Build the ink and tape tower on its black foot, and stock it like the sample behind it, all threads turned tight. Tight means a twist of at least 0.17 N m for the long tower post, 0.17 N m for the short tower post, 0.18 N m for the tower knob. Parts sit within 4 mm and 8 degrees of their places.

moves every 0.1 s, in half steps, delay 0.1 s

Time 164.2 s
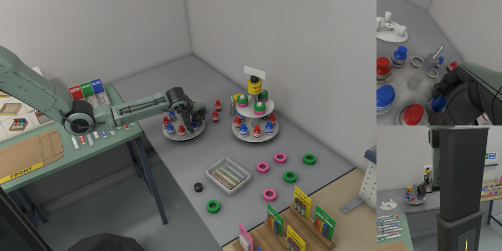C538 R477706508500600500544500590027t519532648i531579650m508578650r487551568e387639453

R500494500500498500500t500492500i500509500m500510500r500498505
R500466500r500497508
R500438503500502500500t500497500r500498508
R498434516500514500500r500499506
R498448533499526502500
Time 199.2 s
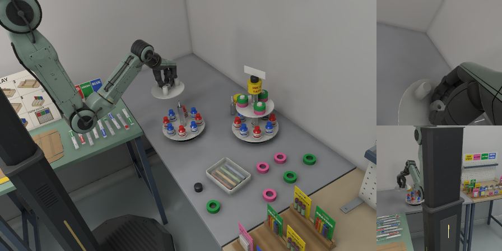C538 R451672547500600501547499588019t519535648i531570650m508575649r487552567e378652471

R538470429499476502500
R538480429499476502500
R537496428497476500500
R530516441497478500500
R520536462499480502500
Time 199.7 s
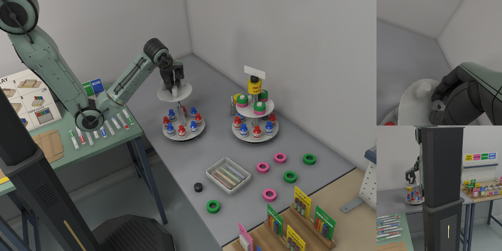C538 R461666527501600501525499597019t519535648i531570650m508575649r487552567e387651472

R509536484499486502500
R501518496
hold
R500498500
hold
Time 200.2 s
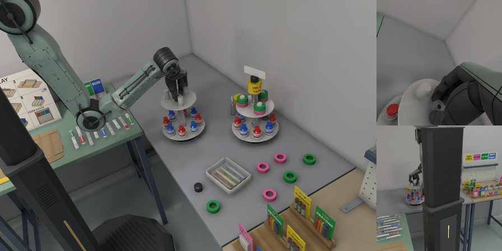C538 R463672522500600501515499599019t519535648i531570650m508575649r487552567e389650471

hold
R500500500498502499500
R499504502498508499500
R497508500500514500500
R497510500500510500500
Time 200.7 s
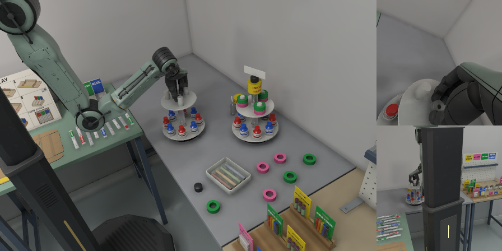C538 R463673522500600500521500598019t519535648i531570650m508575649r487552567e387651470

R500510500500504500500t504525492
R500510500
R500510500
R500510500
R500510500
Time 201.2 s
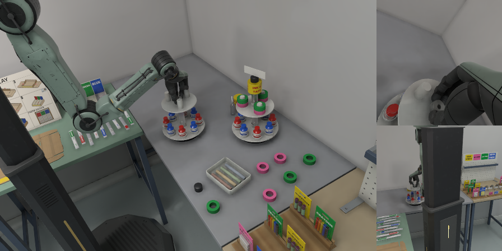C538 R463676522500600500523500597019t520535648i531571650m508575649r487552567e385651470

R500510500
R500510500
R500510500
R500510500
R500510500
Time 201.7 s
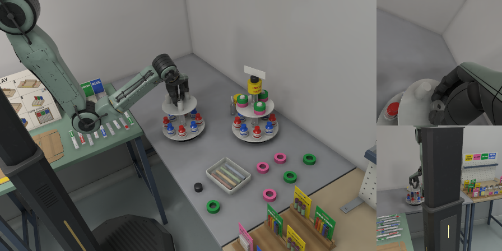C538 R463679522500600500523500597019t520535648i531571650m508575649r487552567e384651470

R500510500
R500510500
R498508499
R498506499
R500502500
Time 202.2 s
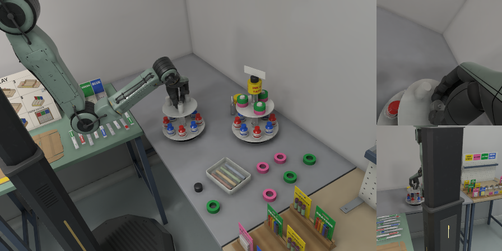C538 R463681522500600500523500597019t520535648i531571650m508575649r487552567e383651469

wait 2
Rt501513497i499494498m499494498
R500502500500502500500t500501500i500499500m500499500
Rt500499500i500501500m500501500
R500502500500500500500
Rt500500499i500501500m500501500
Rt500499500i500501500m500501500
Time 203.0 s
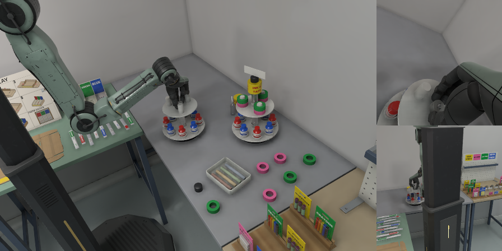C538 R463682522500600500523500597023t520533649i531572650m508576649r487552567e383651469

R500500500t500496500i500506500m500505500r500500501
Rt500491500i500512499m500509500r500498506
Rt500490500i500516500m500511500r500497508
R500494500t500490500i500514500m500511500r500497508
R500468500t500493500i500510500m500508500r500499506
R505442496r500500504
